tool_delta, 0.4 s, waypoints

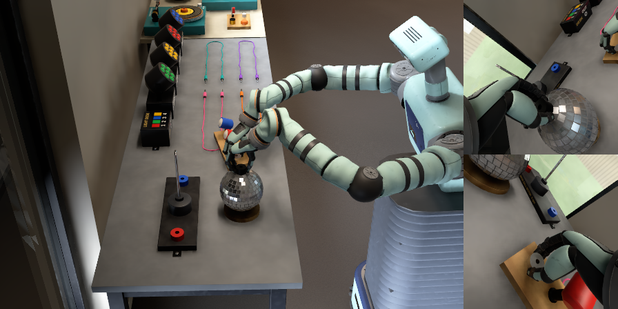R -1 1115 1583, 0 100 0, -88 0 -48, 23, tips 13 21 104, 21 57 105, 5 57 105. L 13 991 1342, 0 100 1, 98 0 -18, 20, tips 13 -22 104, 20 -53 105, 5 -56 105. Base. Camera 1149, -1 57 82, 100 1 0

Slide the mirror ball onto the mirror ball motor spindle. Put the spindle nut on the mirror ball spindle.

R500500462500500500485t502521493i497488497m500490496 L501501463500500500485t502478492i498511496m499511495
